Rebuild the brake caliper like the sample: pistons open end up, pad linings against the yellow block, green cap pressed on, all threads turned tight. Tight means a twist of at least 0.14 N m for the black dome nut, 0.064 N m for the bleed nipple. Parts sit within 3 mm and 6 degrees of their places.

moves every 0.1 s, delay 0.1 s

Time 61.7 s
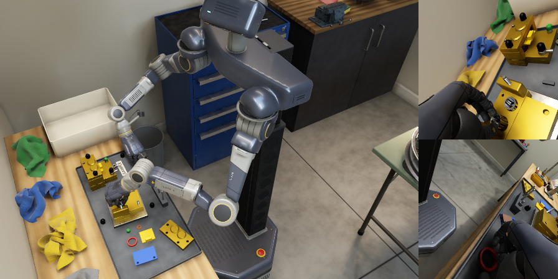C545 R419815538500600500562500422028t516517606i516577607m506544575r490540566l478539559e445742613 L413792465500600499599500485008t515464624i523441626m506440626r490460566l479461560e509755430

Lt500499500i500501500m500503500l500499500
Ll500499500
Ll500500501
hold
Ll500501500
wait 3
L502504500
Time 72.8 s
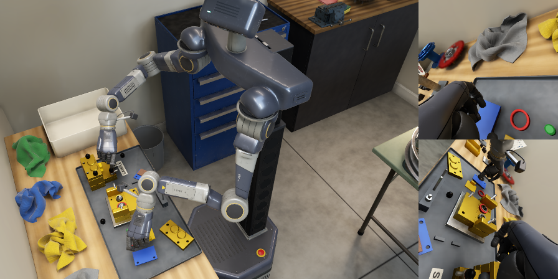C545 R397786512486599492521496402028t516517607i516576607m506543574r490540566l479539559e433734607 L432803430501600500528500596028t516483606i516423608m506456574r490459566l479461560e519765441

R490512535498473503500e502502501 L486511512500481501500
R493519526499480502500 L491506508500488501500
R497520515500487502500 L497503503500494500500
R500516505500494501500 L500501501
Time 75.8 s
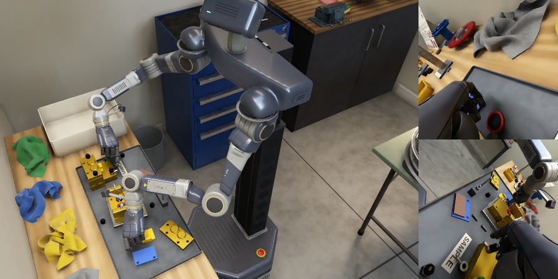C545 R393796526486598484557495418071t516488623i515604624m506543574r490540566l479539559e435737608 L426811434500600500502500600028t516483606i516423608m506456574r490459566l479461560e504761444

L501508500
L500504500
L501502500500500501500
hold
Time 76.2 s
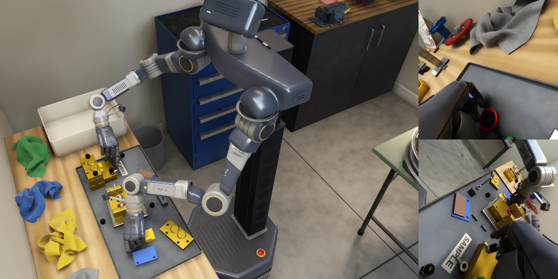C545 R393796526486598484557495418071t516488623i515604624m506543574r490540566l479539559e435737608 L426815434500600500503500600028t516483606i516423608m506456574r490459566l479461560e504762445

hold
hold
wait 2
Rt500506502i500497501 Lt500499500i500503500
Rt500516501i500489501 Lt500495500i500505500
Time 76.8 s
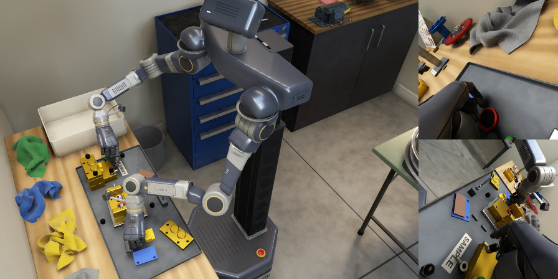C545 R393796526486598484557495418071t516488623i515604624m506543574r490540566l479539559e435737608 L426815434500600500503500600028t516483606i516423608m506456574r490459566l479461560e504762445

Rt500516501i500488501
Ri500488500 Li501505500
Rt499509500i499490500 Lt501498500i501505500
Rt499514500i499488500 Li501505500
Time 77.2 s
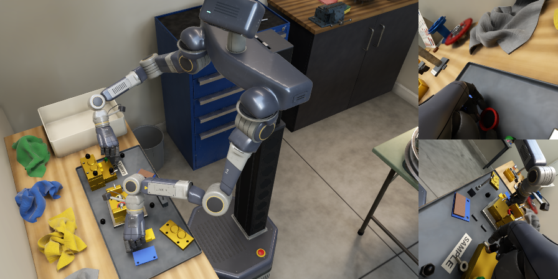C545 R393796526486598484557495418047t516505624i515590625m506543574r490540566l479539559e435737608 L426815434500600500503500600020t516478606i517429608m506456574r490459566l479461560e504762445

Rt500514500i500488500 Lt500502500i500501500
Rt500511500i500489500 Lt499500499i500501499m500500498r500500498l500500498
Rt500509500i500489500 Lm500500497r500500497
Rt500500499i500496500 Lt500496499i500503499m500500497l500500497
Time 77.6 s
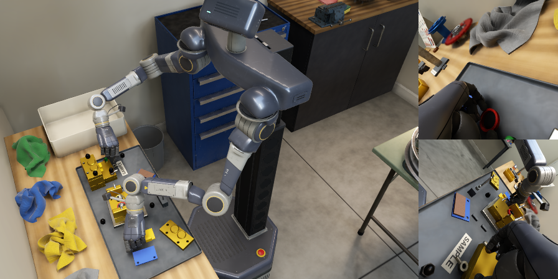C545 R393796526486598484557495418026t515519625i515576626m506543574r490540566l479539559e435737608 L426815434500600500503500600020t516479606i517431608m506456573r490459565l479461559e504762445

Rt500498500i500497500 Lm500500497r500500497
Rt500499500i500498500 Lm500500497l500499498
Rt500505500i500494499m500500499r500500499l500500499 Lt500498500r500499498
Rt500505500i500497500m500500501r499500500l500500501 Lt500499500
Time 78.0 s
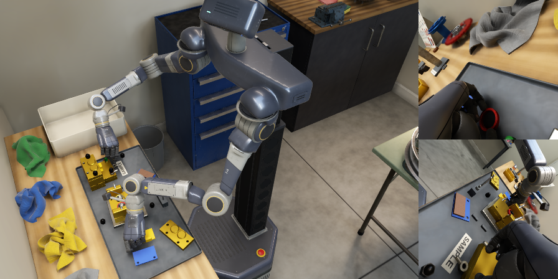C545 R393796526486598484557495418023t515519624i515572626m506543574r490540566l479539559e435737608 L426815434500600500503500600018t517477606i517431608m506456569r490459562l478460556e504762445

Ri500495499m500500499l500499500 Ll501500499
Ri500501500m500500501r500500501l500500501
hold
Ri500501500 L501497499
R501500500 L501493499
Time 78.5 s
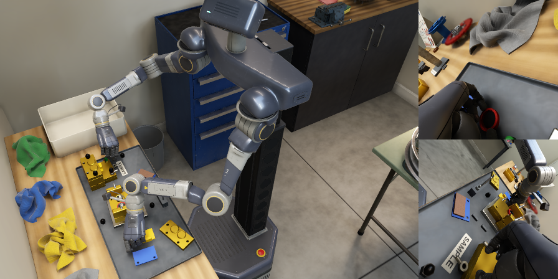C545 R393796526486598484557495418018t515524624i515569625m506543574r490540566l479539560e435737608 L426815434500600500503500600018t517477607i517431608m506456568r491459561l479460555e504762445

L501485500
L501478501500501500500e497495493
L500472502500502500500
L499468504500503500500
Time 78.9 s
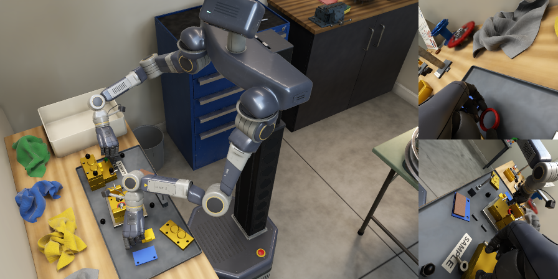C545 R393796526486598484557495418018t515524624i515569625m506543574r490540566l479539560e435737608 L426809434500600500503500600018t517477607i517431608m506456568r491459561l479460555e504761443

L498467508500504500500
L497467511500506500500
L494469518500511500500
L490472526500516500500
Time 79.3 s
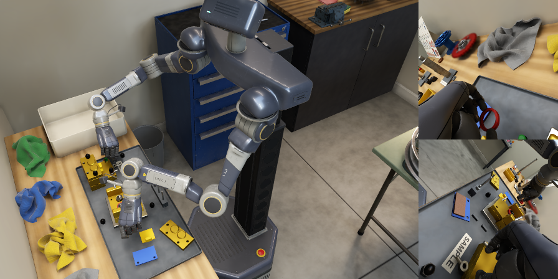C545 R393796526486598484557495418018t515524624i515569625m506543574r490540566l479539560e435737608 L424795438500600500510501600018t517477607i517431608m506456568r491459561l479460555e501759442

L485479537500523499500e486491499
L481486547500529500500e485490500
L480493551501531500500
L481498549501529500500
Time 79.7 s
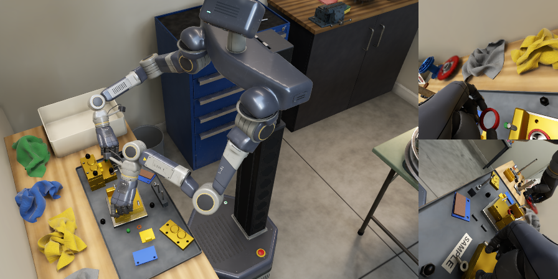C545 R393796526486598484557495418018t515524624i515569625m506543574r490540566l479539560e435737608 L418785454500600499543501590018t517477607i517431608m506456568r491459561l479460555e496755441

L484506541500525500500
L488515530500519501500
L492522519501512501500
L496526511501507501500
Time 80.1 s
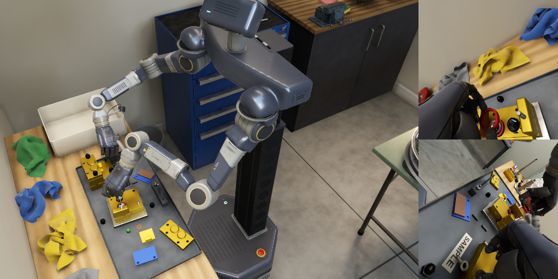C545 R393796526486598484557495418018t515524624i515569625m506543574r490540566l479539560e435737608 L410788472500600499573500568018t517477607i517431608m506456568r491459561l479460555e492754445

L499524506501504501500e504503501
L501519502
L501511499500500500500
hold
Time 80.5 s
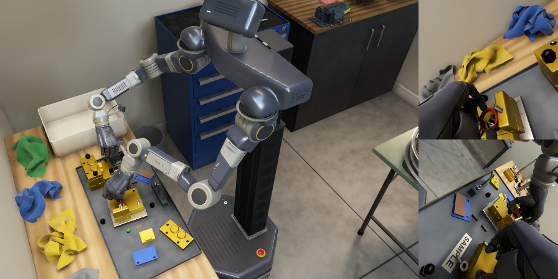C545 R393796526486598484557495418018t515524624i515569625m506543574r490540566l479539560e435737608 L408798475500600500578500562018t517477607i517431608m506456568r491459561l479460555e494756446

L501500500
hold
hold
L502501498502500500500
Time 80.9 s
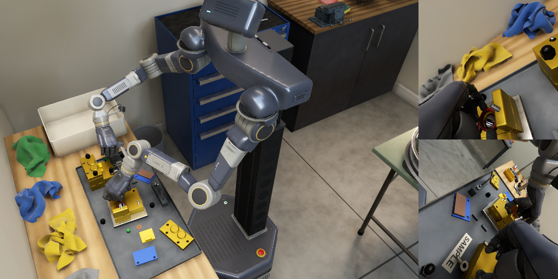C545 R393796526486598484557495418018t515524624i515569625m506543574r490540566l479539560e435737608 L408799475500600500578500562018t517477607i517431608m506456568r491459561l479460555e494756446

L502503496503500499500
L502504497502500499500
L502505498
L501506499
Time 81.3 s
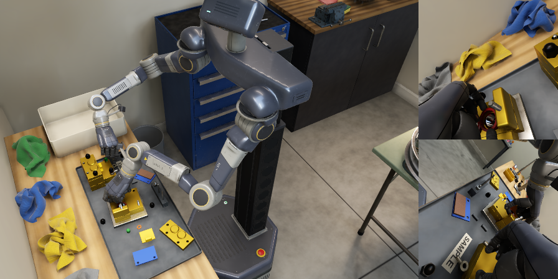C545 R393796526486598484557495418018t515524624i515569625m506543574r490540566l479539560e435737608 L409801475501600503578497562018t517477607i517431608m506456568r491459561l479460555e495756445

L501505500500500500500
L501503500
hold
hold
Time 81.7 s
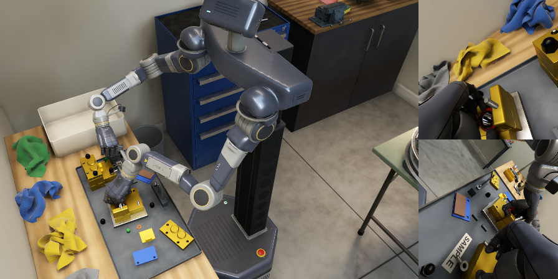C545 R393796526486598484557495418018t515524624i515569625m506543574r490540566l479539560e435737608 L409803475501600503578497562018t517477607i517431608m506456568r491459561l479460555e495757446

Lt499499499
Li500501500
Lt500501500i500499500
Lt500502500i500498500
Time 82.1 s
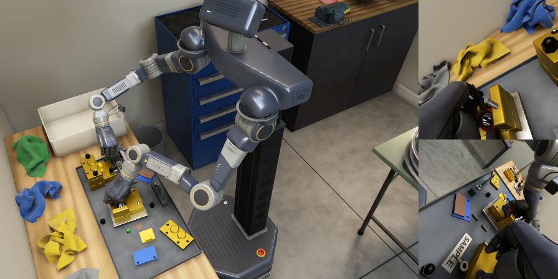C545 R393796526486598484557495418018t515524624i515569625m506543574r490540566l479539560e435737608 L409803475501600503578497562019t516477606i517431608m506456568r491459561l479460555e495757446

Lt500504500i500497499
Lt498505500i499496499
Lt499504500i499495500m500500502r500500502l500500502
Lt500502500m500500504
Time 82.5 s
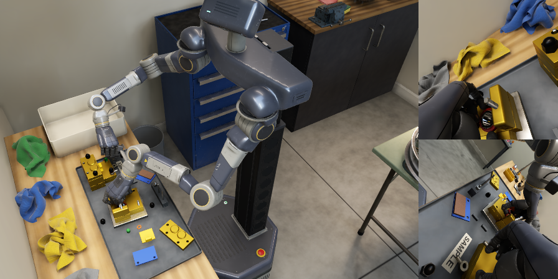C545 R393796526486598484557495418018t515524624i515569625m506543574r490540566l479539560e435737608 L409803475501600503578497562025t515482607i517427607m506456568r491459561l479460555e495757446

Lm500500505
L502494499r499500502l500500502
L502487499m500500502
L503477498500501500500r500500502
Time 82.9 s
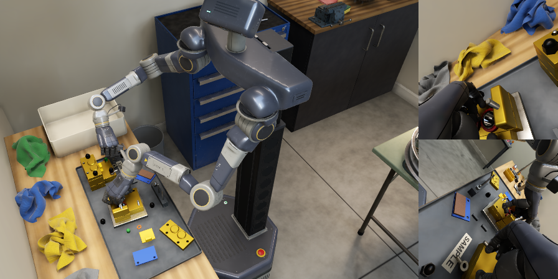C545 R393796526486598484557495418018t515524624i515569625m506543574r490540566l479539560e435737608 L409802474501600503578497562028t516483607i516424608m506456573r490459564l479460557e495757446

L505469495500503500500l500501501
L511467488500508500500r500501501
L519470480500513500500r500501501e518500478
L528480469499518500500l501500501e536505473
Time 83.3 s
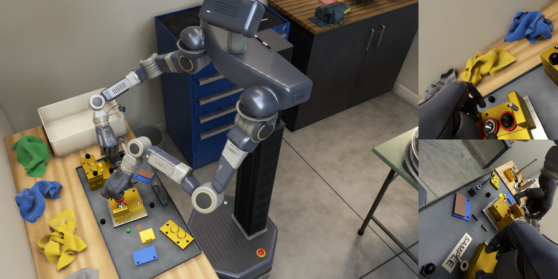C545 R393796526486598484557494418018t515524624i515569625m506543574r490540566l479539560e435737608 L412788471501600502583498555028t516483607i516424608m506456574r490459565l478461559e496756442

L535492460499523501500e554511476
L535511461499523501500e561514487
L530529467499520501500e557514499
R501500500 L520540478499514501500
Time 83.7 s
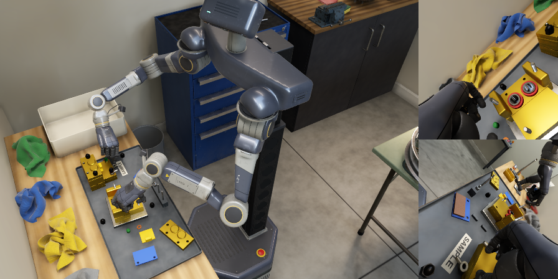C545 R393796526486598484557495418018t515524624i515569625m506543574r490540566l479539560e435737608 L426789455500600500597500525028t516483607i516424608m506456574r490460566l479461560e518760433

L511544487499507500500
L505537494499503499500
L502525497500501500500
L502513499
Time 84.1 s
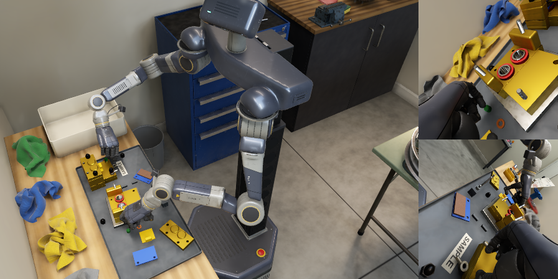C545 R393796526486598484557495418018t515524624i515569625m506543574r490540566l479539560e435737608 L430806450500600500599500515028t516483607i516424608m506456574r490460566l479461560e532765438

hold
hold
hold
L500502499t500498500i500503500
L499504499t501495500i501505500
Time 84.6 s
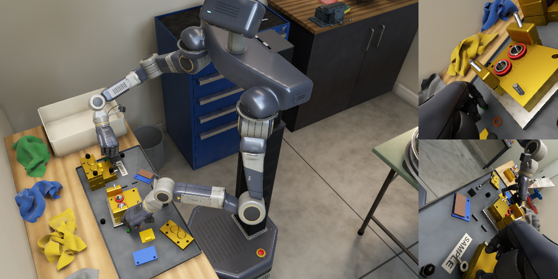C545 R393796526486598484557495418018t515524624i515569625m506543574r490540566l479539560e435737608 L430808450500600500599500515028t516483607i516424608m506456574r490460566l479461560e533766439

Li501505500
Lt501496500i501505500
Li500503500
hold
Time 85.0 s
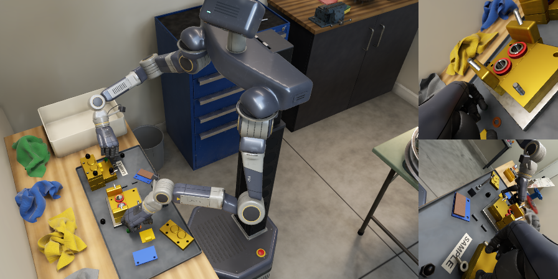C545 R393796526486598484557495418018t515524624i515569625m506543574r490540566l479539560e435737608 L429809449500600500599500515020t517478607i517429608m506456574r490460566l479461560e533766439

Lt500499500
Li500502499
Lt500496498i501505498m500500498r500500498l500500498
L501501500t500499500i500499500m500500501r499500500l500501500
L501507500i500498501m500500501r500500501
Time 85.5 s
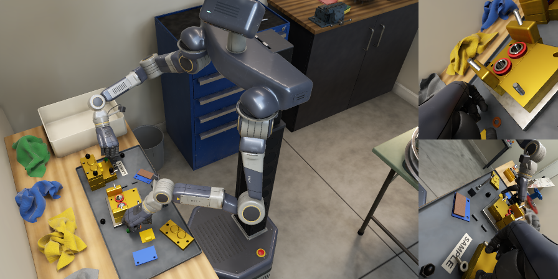C545 R393796526486598484557495418018t515524624i515569625m506543574r490540566l479539560e435737608 L429809449500600500599500515015t517475606i518434607m506456573r490460565l479461559e533766439

L501513500r500500501l500500501
L501513500e500499499
L501509500e499499498
L501504500
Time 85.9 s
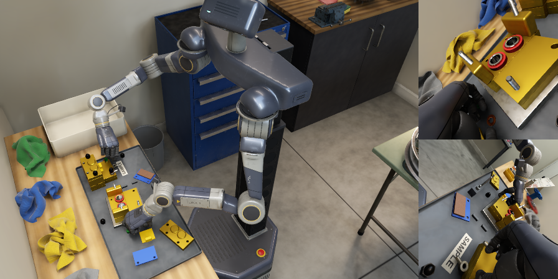C545 R393796526486598484557495418018t515524624i515569625m506543574r490540566l479539560e435737608 L429814450500600500599500515017t517475607i517431608m506456574r490460566l479461560e533766440

hold
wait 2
Lt500496500i500504500
Lt500495500i500505500
Li500505500
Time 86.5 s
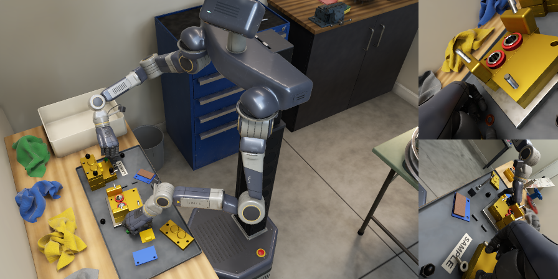C545 R393796526486598484557495418018t515524624i515569625m506543574r490540566l479539560e435737608 L429815450500600500599500515016t517475607i517431608m506456574r490460566l479461560e533766440

Lt501497500i501505500
Li501505500
Li501505500
Lt500498500i500505500
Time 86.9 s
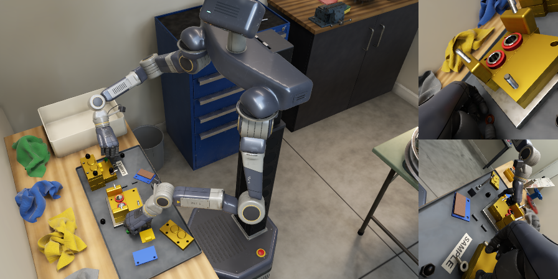C545 R393796526486598484557495418018t515524624i515569625m506543574r490540566l479539560e435737608 L429815450500600500599500515008t518470607i518438608m506457574r490460566l479461560e533766440

Lt500497500i500505500
Lt500496500i501505500
Lt500500499i500501499
Lt500497497i501503497m500500498r500500498l500500499
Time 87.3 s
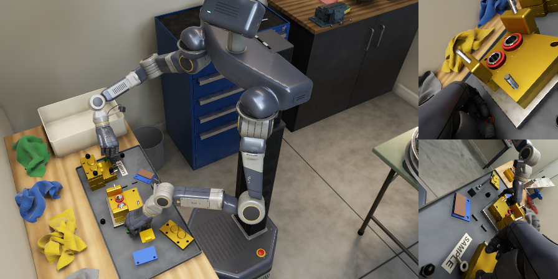C545 R393796526486598484557495418018t515524624i515569625m506543574r490540566l479539560e435737608 L429815450500600500599500515004t518469607i518442609m506457574r490460566l479461560e533766440

Lt500496497i500504497m500500497r500500497l501500497
Li501505498
L501496500m500500497r500500497
L501491500m500500497r500500497l500500498
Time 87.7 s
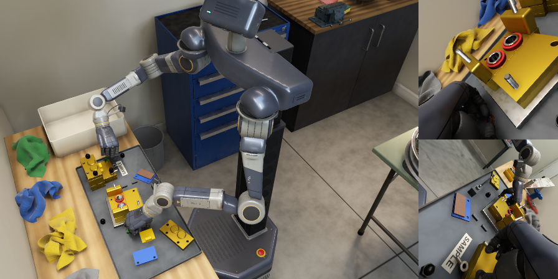C545 R393796526486598484557495418018t515524624i515569625m506543574r490540566l479539560e435737608 L429815450500600500599500515004t518468607i518441608m506456572r490460563l479461557e533766440

L501483500m500500497l500500498
L501476500m500500497r500500497l500500498
L501470501m500500497l500499498
L501467503
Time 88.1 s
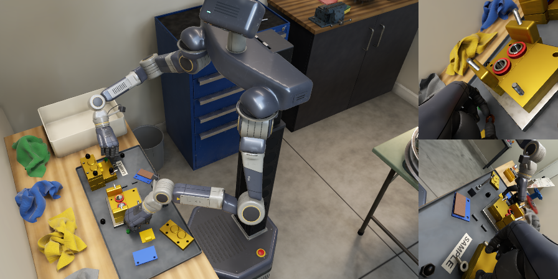C545 R393796526486598484557495418018t515524624i515569625m506543574r490540566l479539560e435737608 L429808450500600500599500515004t518468607i519441609m506456568r490460561l479461555e532766438

L501465506500498500500m500500497r500499498l500499498
L501466510500497500500e485493490
L500472518500495500500e482494494
L499482527500493500500m500499499r499499499l500499499
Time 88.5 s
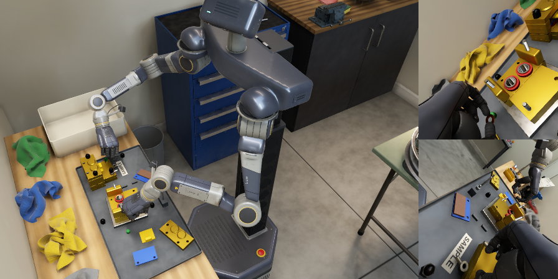C545 R393796526486598484557495418018t515524624i515569625m506543574r490540566l479539560e435737608 L429793452500600500598500517004t518468607i519441609m506456565r490459558l478460553e528763435

L499497531500491500500
L499510530500491500500
L500516520500494500500
L501516509
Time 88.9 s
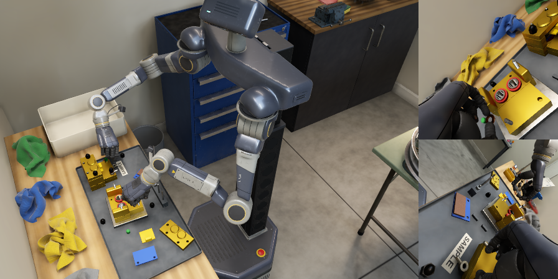C545 R393796526486598484557495418018t515524624i515569625m506543574r490540566l479539560e435737608 L428791465500600500596500530004t518468607i519441609m506455564r490459557l478459552e521764439

L501510503
hold
L501500500500500500500
hold
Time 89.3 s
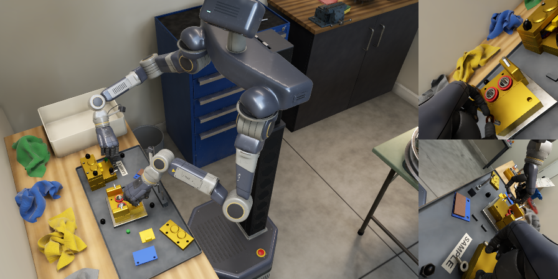C545 R393796526486598484557495418018t515524624i515569625m506543574r490540566l479539560e435737608 L428796468500600500595500531004t518468607i519441609m506455564r490459557l478459552e522766441

R501500501
R501504501500497500500 L501501499497500502500
R501510501500494500500 L501502499494500503500e502501500
R501517502500492500500 L502505500496500502500
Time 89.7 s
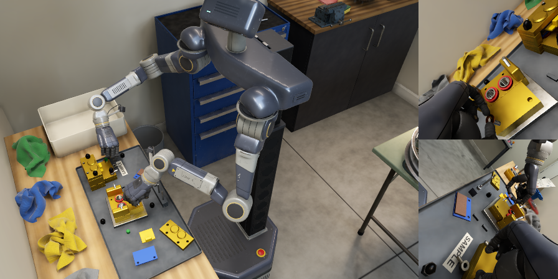C545 R393797527486598484559495419018t515524624i515569625m506543574r490540566l479539560e435738607 L428796467499600498595502532004t518468607i519441609m506455564r490458557l478459552e522766442

R501522503500490500500 L501508499498500501500
R501521501500493501500 L501511500
R501521500501497501500e497503492 L501512500
R501524499 L500512499
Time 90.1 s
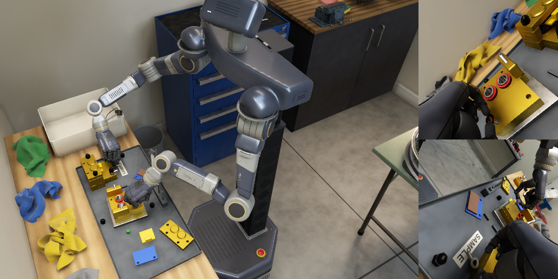C545 R393803528487597482568495427016t514525624i515569625m506543574r490540566l479539560e434739603 L428799467497600494595505531004t518468607i519441609m506455564r490459557l478459552e523767443

R500525497t503498502 L499511500t501498499i501507496r500499500
R499524496t505497502
Rt507497503 L498504499
hold
